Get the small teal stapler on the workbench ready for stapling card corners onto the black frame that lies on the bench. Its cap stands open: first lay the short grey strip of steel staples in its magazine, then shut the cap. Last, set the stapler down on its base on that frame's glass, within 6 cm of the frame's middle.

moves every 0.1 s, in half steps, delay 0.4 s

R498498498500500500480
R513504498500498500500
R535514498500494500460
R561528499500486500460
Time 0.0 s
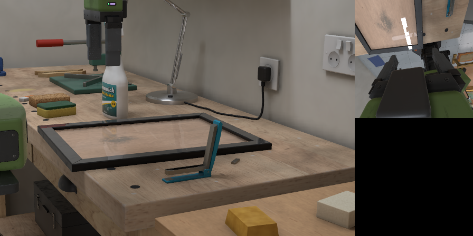C512 R463536550500600500547500412094e435435509

R584540499500480500460
R596546499502474500460
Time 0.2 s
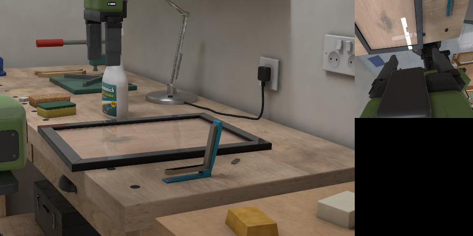C512 R464537550500600499548500412094e436436509

R602548498502470498473
R604548499502468498500
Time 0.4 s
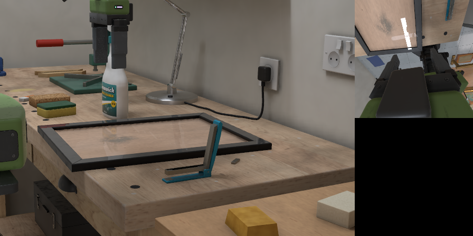C512 R470540550500600499552499414071e439438511

R604548499500466498500
R604548499500466498500
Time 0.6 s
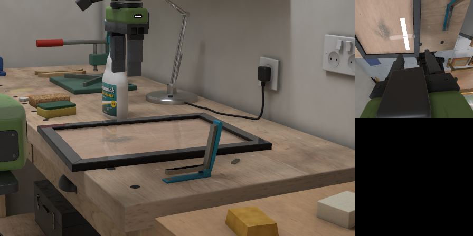C512 R480545551499600499559500419042e446443515

R604548501502466498500
R604550501502470498500
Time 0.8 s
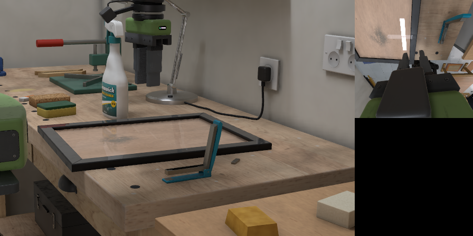C512 R491550551499600500568500427030e453450517

R604552501502472498500
R598556499502478498500
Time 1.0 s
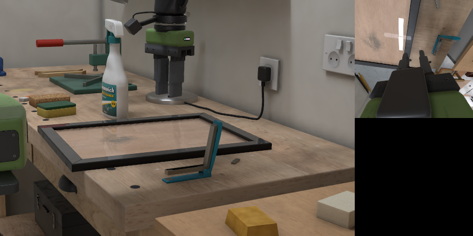C512 R502555551500600499577500436030e460457520

R586560499500484498500
R561556501
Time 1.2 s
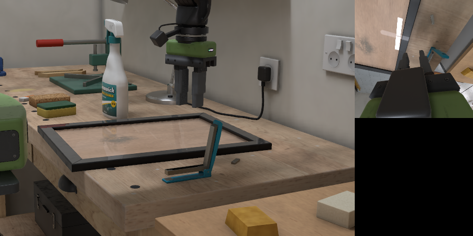C512 R513561551499600500584500445030e467467521

R533548500
R513530498502500498500
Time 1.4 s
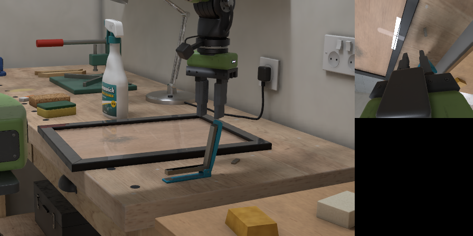C512 R523567551499600500588500452030e474478520

R502512498
hold
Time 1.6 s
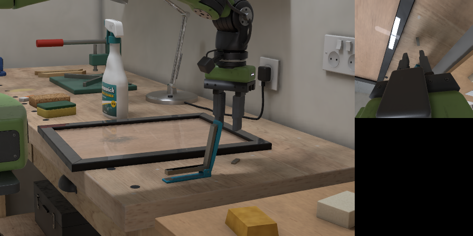C512 R530573552499600499590500456030e479491520

hold
hold
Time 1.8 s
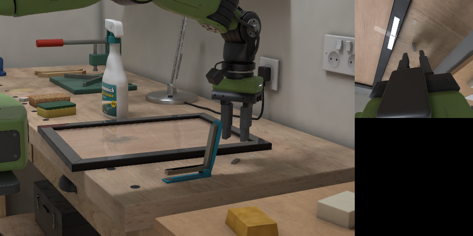C512 R532577551500600500590500456030e480496519

hold
hold
